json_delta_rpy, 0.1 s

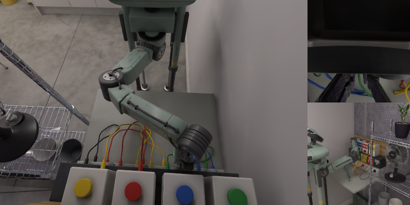R 783 146 138, 9 0 -100, 2 -100 0, 12. Base. Camera 865 55 802, -45 -4 -89, -6 100 -2

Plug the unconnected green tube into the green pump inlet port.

{"arm": {"position": {"x": 4.2, "y": -0.7, "z": -0.6}, "rotation": {"roll": 0.0, "pitch": -0.3, "yaw": 0.0}, "grip": 0.00}, "base": {"forward": -0.4, "left": 0.0, "turn_left": 0.0}}
